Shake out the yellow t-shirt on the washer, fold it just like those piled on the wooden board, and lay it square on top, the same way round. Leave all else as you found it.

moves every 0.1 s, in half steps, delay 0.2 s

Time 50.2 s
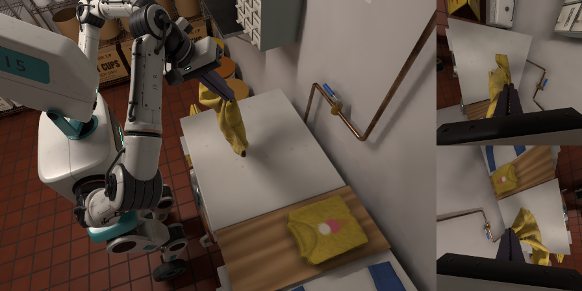C555 R494621373548586513413547514003e449605304 L471649440556582487574458552003e370611486

R489506494487474497500e488494482 L485474516517508502500
R486502493487472497500e486492483 L485474516517508502500
R486502493487472497500e492496483 L487474517517508502500
R490504492487474497500e499502486 L487476515517506502500
R493504495491484498500 L492486510511504502500
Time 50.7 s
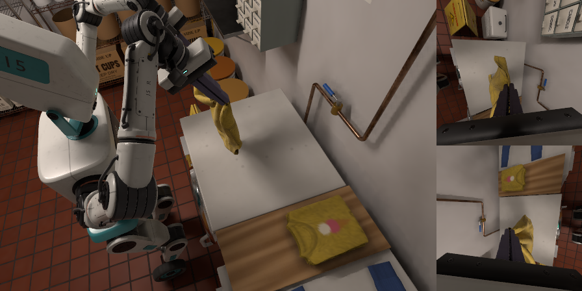C555 R490622371548587515415550485003e447605300 L467642444553585496579452539003e369608483

hold
hold
hold
hold
hold
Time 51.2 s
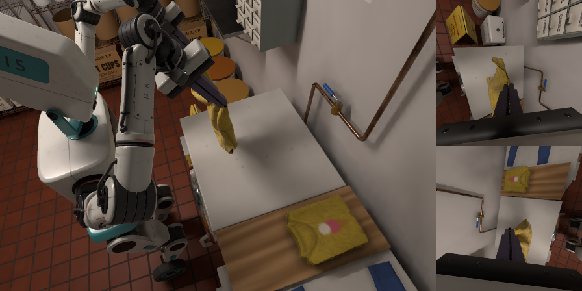C555 R489622371548587515417550474003e447605298 L465640446552585500580451534003e369606481

hold
hold
hold
hold
hold
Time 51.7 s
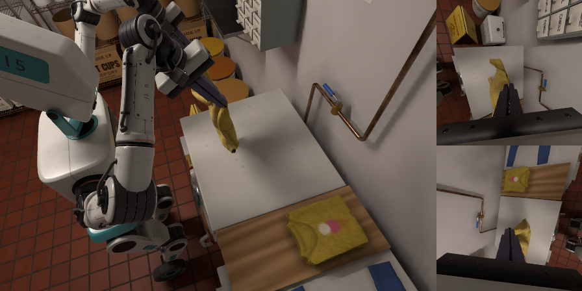C555 R489622370548587515417550475003e447605298 L466640446552585500580451534003e369607481

hold
hold
hold
hold
hold
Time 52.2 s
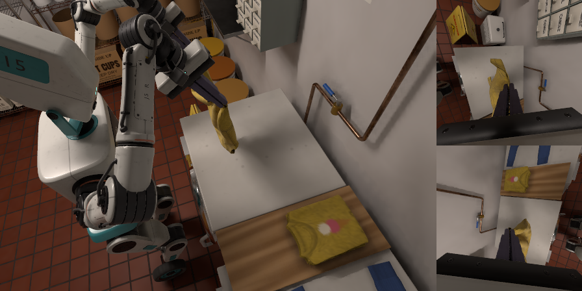C555 R489622370548587515417550475003e447605298 L466640446552585500580451534003e369607481

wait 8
L500498500500500500540
L500498500500500500540
L500500500500500500540
L500500500500500500540
L500500500500500500540
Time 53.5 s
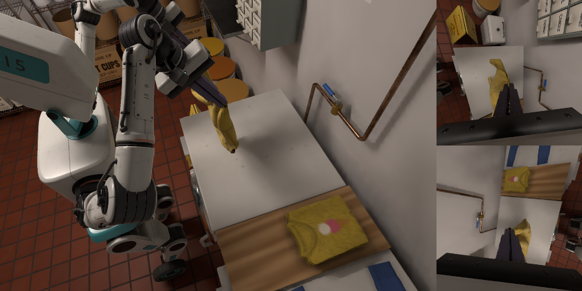C555 R489622370548587515417550475003e447605298 L466639446552585500580451535003e369606481

L500500500502500500540
L500500498502500500538
hold
L500500500
hold
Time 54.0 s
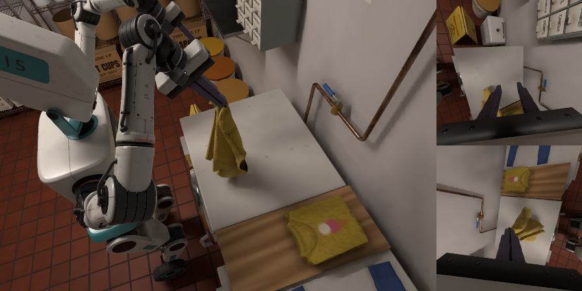C555 R489622370548587515417550475003e447605298 L466639446552585501580451534043e369606481

hold
hold
hold
hold
R502498502502498502500 L499500504
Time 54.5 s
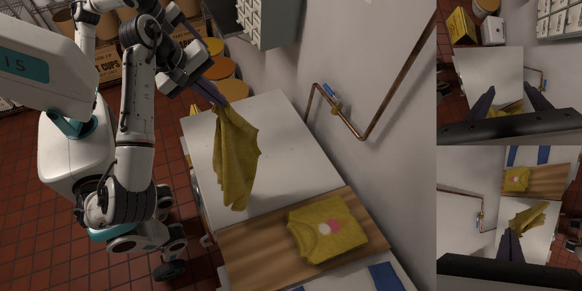C555 R489622370548587515417550474003e447605298 L466639446552585501580451534080e369606481

R509492514508498508500 L492496520
R516486525515500513500 L484492538
R519484533518500517500 L480488547e471512519
R519482533518498515500 L481492545496500499500e473514518
R515486521512498510500 L491512523488502501500
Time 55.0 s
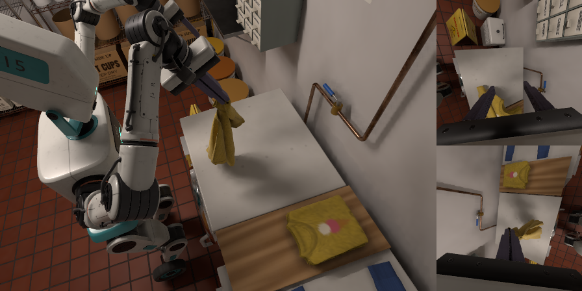C555 R491621373542588520414546477003e449605300 L464639450552585501580451534080e367608483

R507492513 L500534500478502501500
R504494509 L503546487471502500500
R504494509 L503546487469502501500
R504496507 L503544487469504501500
R506496507 L506544489469504501500e490540527
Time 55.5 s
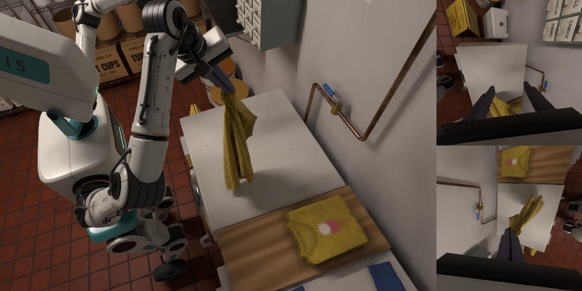C555 R494618379535589528411541480003e450606306 L462644455552584488580456540080e362615491

R506496507 L506542489469504501500
R504494507 L504542489469502501500
R504494507 L504542489469502499500
R504494507 L504542489471502498500
R504496507 L504542489471504500500
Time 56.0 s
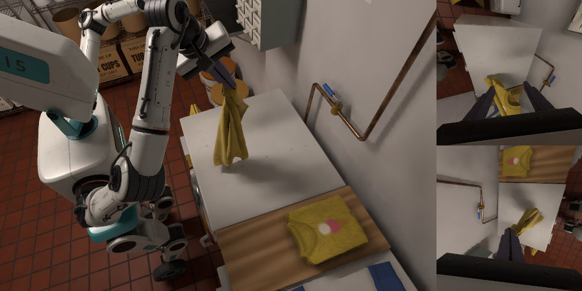C555 R495616381535589528411541480003e450605309 L463656451552577463582469549080e360627498

R504496507 L506542489469504501500
R504494509 L506542490469502501500
R504494509 L504542489471504500500
R504494507 L502540489471504500500e496534509
R504496507 L504540491469502501500
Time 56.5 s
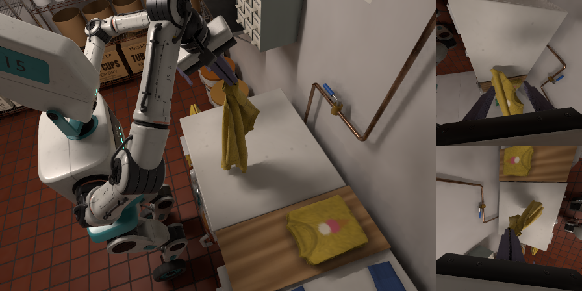C555 R496615383535589528411541480003e450604312 L464667448551563441583483554080e358640503

R504496507 L504540491469502501500
R504496507 L505536493471502500500e502546508
R503496503 L503522497484502500500e503536505
L502508500494500499500e500514502
L500500498
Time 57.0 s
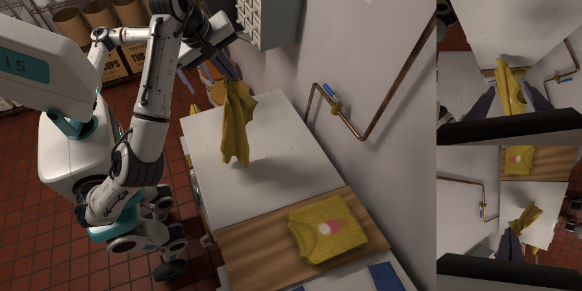C555 R497614385535589528411541480003e449604316 L465678446549544425584499554080e358651506

hold
hold
hold
hold
hold
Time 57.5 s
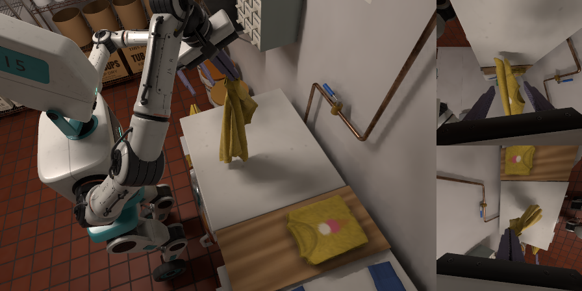C555 R498614385535589528411542480003e449604316 L466679446549542423584500554080e358652506

hold
hold
hold
hold
hold
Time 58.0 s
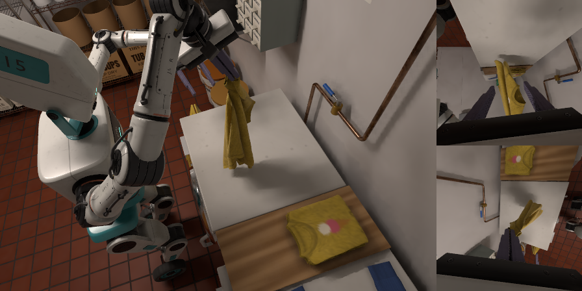C555 R498614385535589528411542480003e449604316 L466679446549542424584500554080e358652506

hold
hold
hold
hold
hold
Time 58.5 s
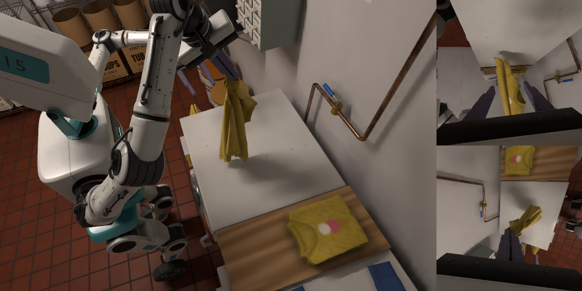C555 R498614385535589528411542480003e449604316 L466679446549542424584500554080e358652506

hold
hold
hold
hold
hold
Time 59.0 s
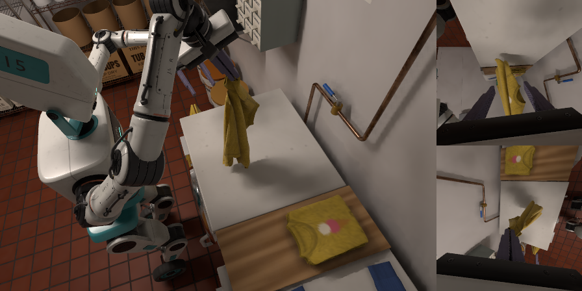C555 R498614385535589528411542480003e449604316 L466679446549542424584500554080e358652506

hold
hold
hold
hold
hold
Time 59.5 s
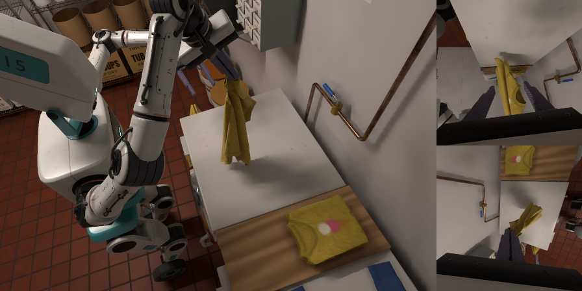C555 R498614385535589528411542480003e449604316 L466679446549542424584500554080e358652506

hold
hold
hold
hold
hold
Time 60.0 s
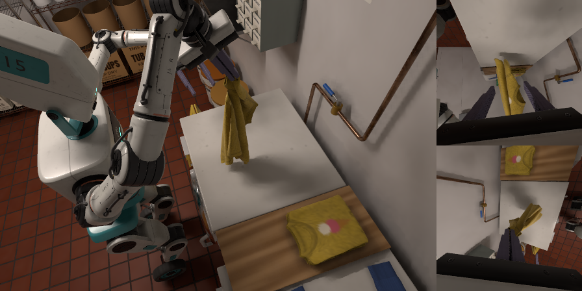C555 R498614385535589528411542480003e449604316 L466679446549542424584500554080e358652506

hold
hold
hold
hold
hold
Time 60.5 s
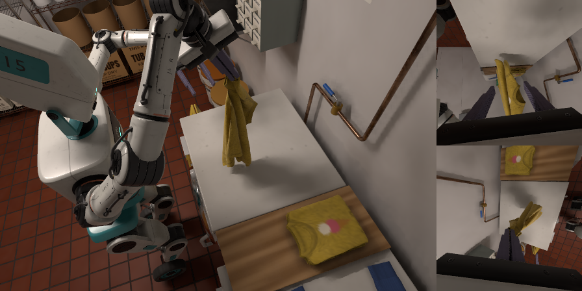C555 R498614385535589528411542480003e449604316 L466679446549542424584500554080e358652506

hold
hold
hold
hold
hold
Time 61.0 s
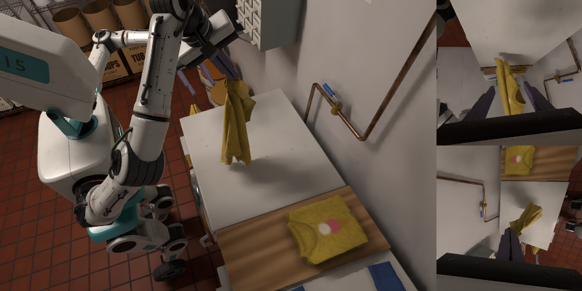C555 R498614385535589528411542480003e449604316 L466679446549542424584500554080e358652506

hold
hold
hold
hold
hold
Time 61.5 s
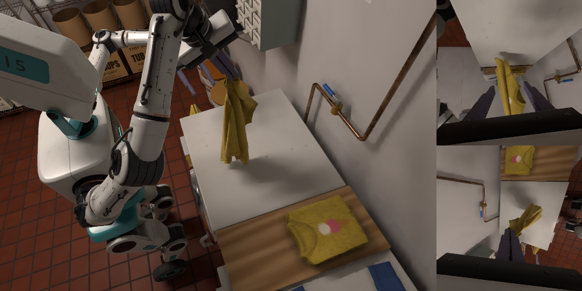C555 R498614385535589528411542480003e449604316 L466679446549542424584500554080e358652506

hold
hold
hold
hold
hold
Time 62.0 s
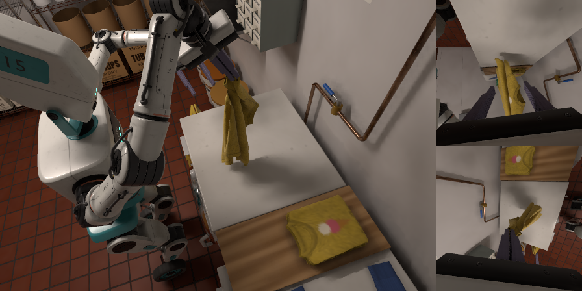C555 R498614385535589528411542480003e449604316 L466679446549542424584500554080e358652506

hold
hold
hold
hold
hold
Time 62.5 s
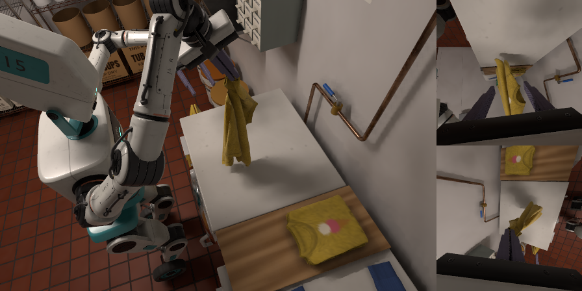C555 R498614385535589528411542480003e449604316 L466679446549542424584500554080e358652506

hold
hold
hold
hold
hold
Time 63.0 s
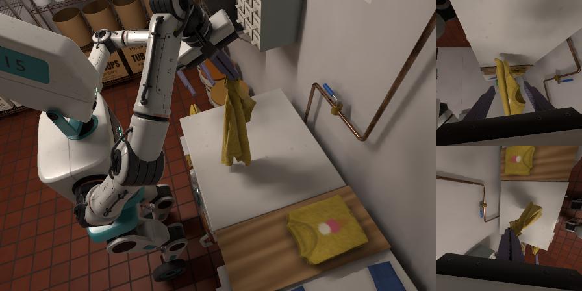C555 R498614385535589528411542480003e449604316 L466679446549542424584500554080e358652506

hold
hold
hold
hold
hold
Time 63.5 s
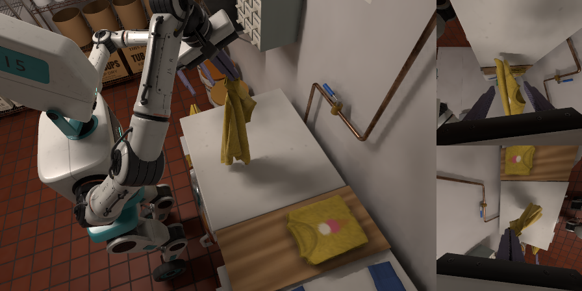C555 R498614385535589528411542480003e449604316 L466679446549542424584500554080e358652506

hold
hold
hold
hold
hold
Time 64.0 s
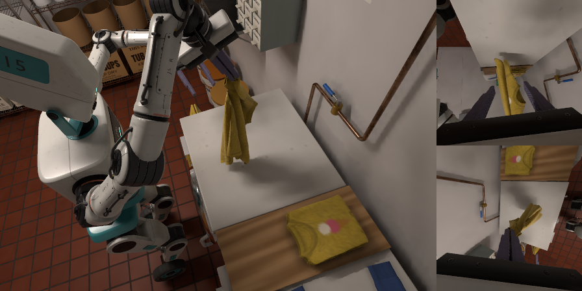C555 R498614385535589528411542480003e449604316 L466679446549542424584500554080e358652506

R502500502500510500500 L505504476500494498496
R505502503500518500500 L509510455497488495493e494514501
R505502505500520500500 L509512447495486495500e495524503
R503500505500520500500 L509510449493486495500
R503500505500520500500 L511508448492486493497
R505502503500520500500 L511510446494488493493
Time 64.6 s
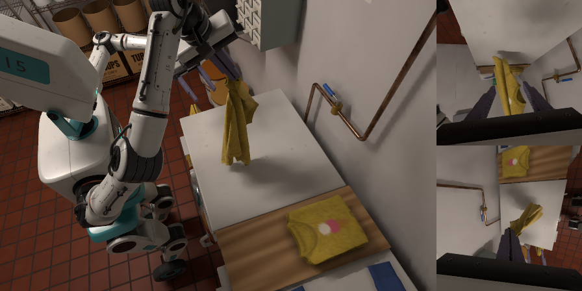C555 R498614386538589524410541489003e448603318 L467681438555539426580499559073e357655506

R505502503500520500500 L511510446495488495500
R505502503500520500500 L511510446495486495497
R505500505500520500500e485496524 L509510447495486495500
R505500503500522500500 L509510447495486495497
R503500503500522498500 L508508445494488493500
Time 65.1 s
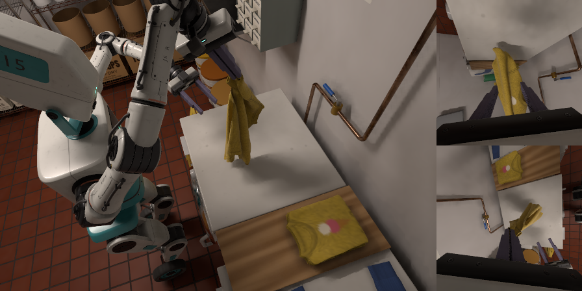C555 R500614387542589516409541506003e447601323 L471683423566532432572498569063e361654506

R503502503500520498500 L509506447494488493496e566398457
R505502503500520500500 L512510450495486495500
R505502505500520500500 L512512454495484495497
R503502505500520500500 L512512452495484495500
R503502503500520500500 L512510450495486495497
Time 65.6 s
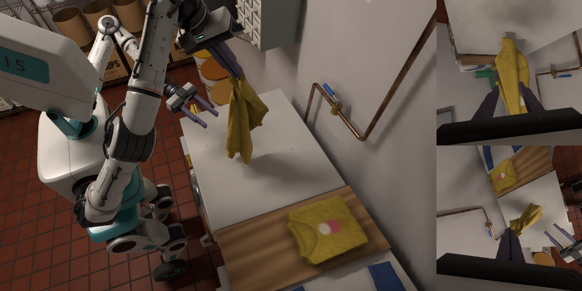C555 R501615388545589508412542524003e444601330 L473686408575525439563498578056e377633497

R503502503500520500500 L509510449495486495500
R505502503500520500500 L508510453495486495500
R502500502500512498500 L504506471497492497500
hold
R498498500
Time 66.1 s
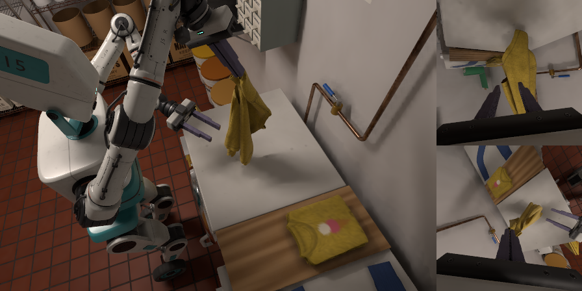C555 R502615389545589499418541540003e442601338 L476689395584518449552500586050e398627482

hold
L502500500
hold
hold
hold
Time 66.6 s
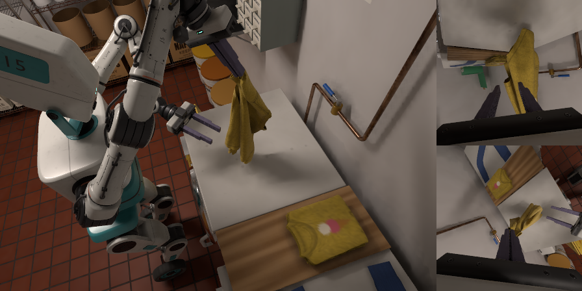C555 R502615389546589498419542541003e442601339 L476689394585518450551500586050e399627480

hold
hold
hold
hold
hold
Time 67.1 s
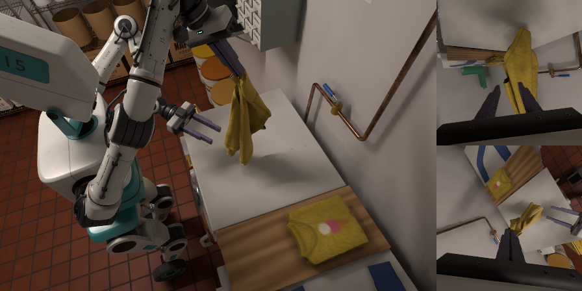C555 R502615389546589498419542541003e442601339 L476689394585518450551500586050e399627480

hold
hold
hold
hold
hold
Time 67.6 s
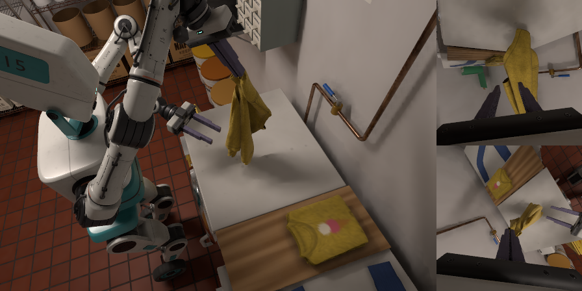C555 R502615389546589498419542541003e442601339 L476689394585518450551500586050e399627480

hold
hold
hold
hold
hold
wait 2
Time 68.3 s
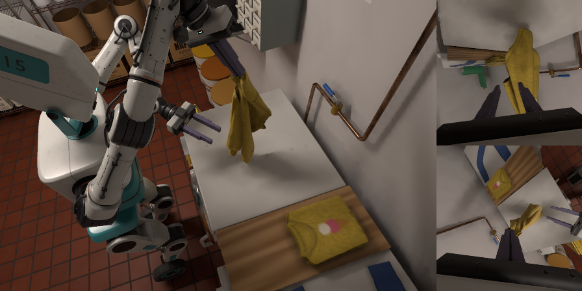C555 R502615389546589498419542541003e442601339 L476689394585518450551500586050e399627480

hold
hold
hold
hold
hold
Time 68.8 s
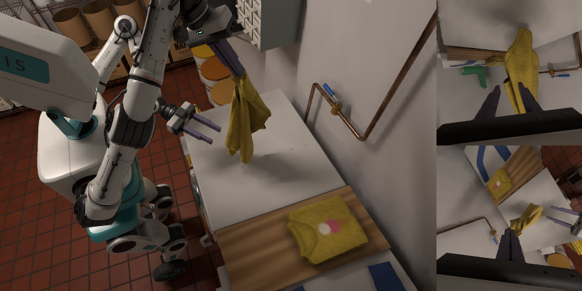C555 R502615389546589498419542541003e442601339 L476689394585518450551500586050e399627480

hold
hold
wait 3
R500500500504508501500 L498500500500500500497
R500500500508516500500 L497498503500500500495
R500500500510520500500
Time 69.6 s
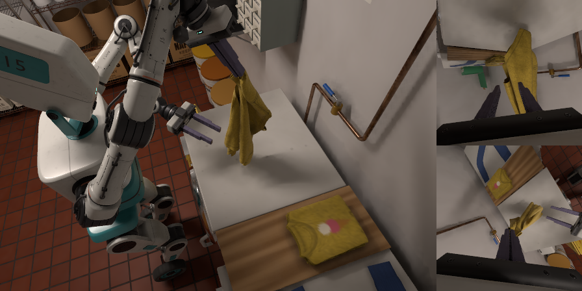C555 R502615389546589498419542541003e442601339 L476689394585518450551500586050e399627480

R500500500510520500500 L497498503
R500500500510518500500 L497498503500502500500
R500500500510518500500 L497498503500502500495
R500498500510518500500 L499498504
R500500500508518500500 L497498503
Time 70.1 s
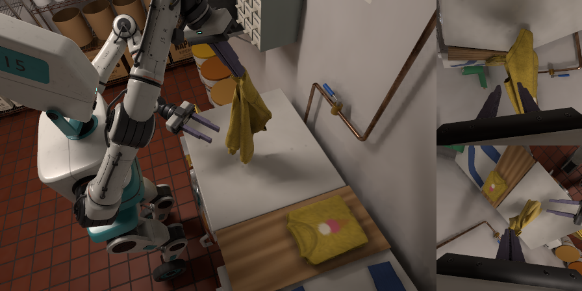C555 R502615389545589498427538558003e442602339 L476689395584518449552500586045e398627481

R500500500508518500500 L497498503
R500500500510518498500 L497498503500500498496
R500500500510518498500 L497498503
R500500500508518500500 L496498501500502500500
R500500500506512501500
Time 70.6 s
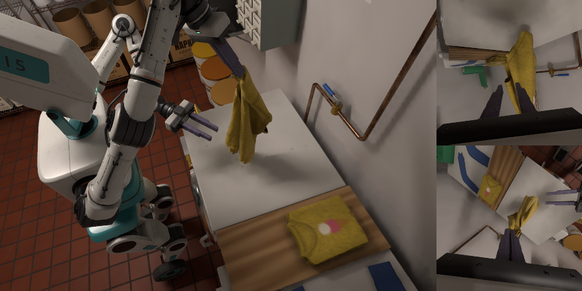C555 R502615389545589499439532572003e442602339 L475688396584517449552500586036e397627482

hold
hold
L500500500
hold
hold
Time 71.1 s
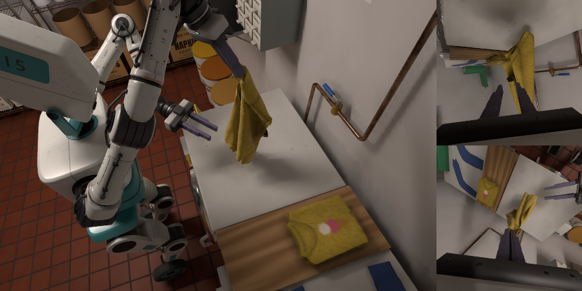C555 R502615389545589499445529579003e442602338 L474688396584517448553499585036e396627483

hold
hold
hold
hold
hold
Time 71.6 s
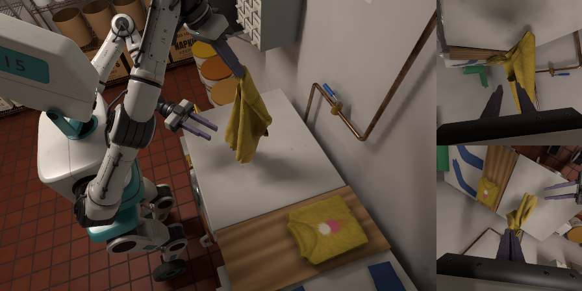C555 R502615389545589499445529579003e442602338 L474688396584517448553500585036e396627483

hold
hold
hold
hold
hold
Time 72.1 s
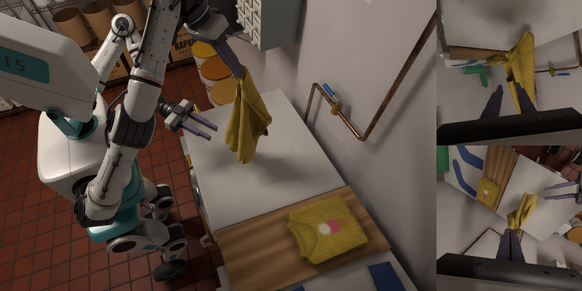C555 R502615389545589499445529579003e442602338 L474688396584517448553500585036e396627483

hold
hold
hold
hold
hold
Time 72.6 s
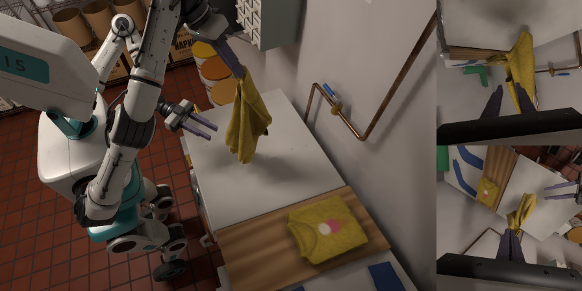C555 R502615389545589499445529579003e442602338 L474688396584517448553500585036e396627483

L514496489500500500497
L527492476500500500495
L534492470
L533492472
L530496479
L529502483
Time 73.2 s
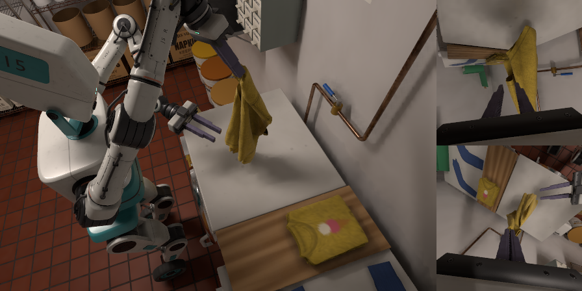C555 R502615389545589499445529579003e442602338 L479687392584517448553500585031e400626479

L527504484
L525506484
L525506482
L525504484
L514502491
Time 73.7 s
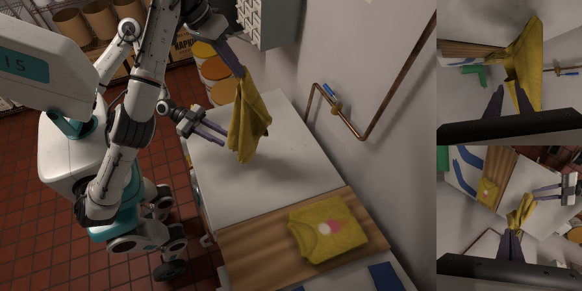C555 R502615389545589499445529579003e442602338 L487687387584517448553500585031e406627473

L503502497
hold
L500500500500500500469
hold
hold
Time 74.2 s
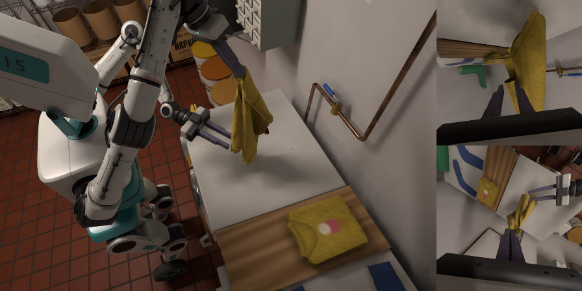C555 R502615389545589499445529578003e442602338 L490688384584517448553500585031e408628471

hold
hold
hold
hold
hold
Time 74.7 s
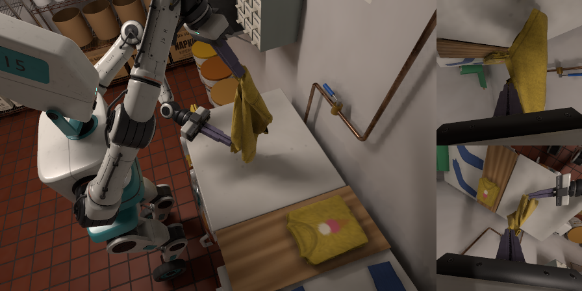C555 R502615389545589499445529579003e442602338 L491688384584517448553500585001e408628471

hold
hold
hold
hold
hold
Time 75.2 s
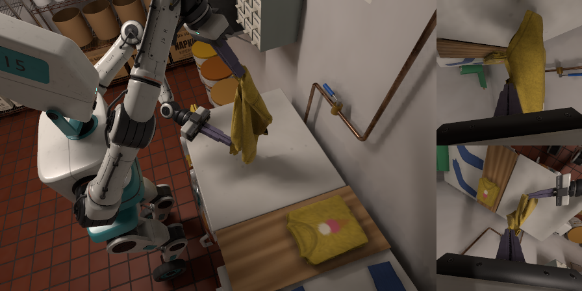C555 R502615389545589499445529579003e442602338 L491688384584517448553500585001e408628471

hold
hold
L500500500500500500511
hold
hold
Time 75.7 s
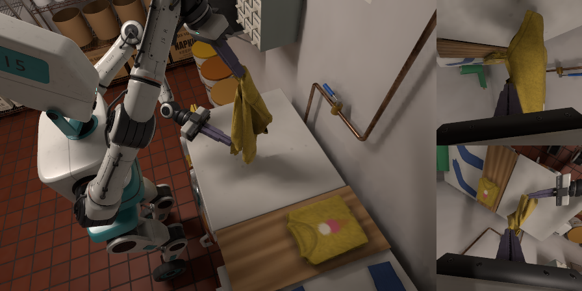C555 R502615389545589499445529579003e442602338 L491688384584517448553500585001e408628471

hold
hold
hold
L500500498500500500513
hold
